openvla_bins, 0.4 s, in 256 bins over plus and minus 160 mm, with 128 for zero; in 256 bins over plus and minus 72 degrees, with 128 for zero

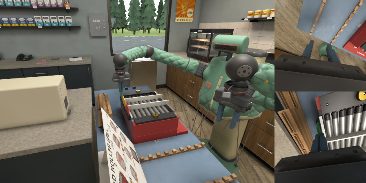R -111 -9 1034, 0 92 40, 96 -10 25, 4. L 336 115 568, 0 92 40, -50 -35 79, 42. Base. Camera 613, 0 -92 -40

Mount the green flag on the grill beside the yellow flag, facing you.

128 134 131 128 128 128 0 128 128 128 128 128 128 97 128 128 128
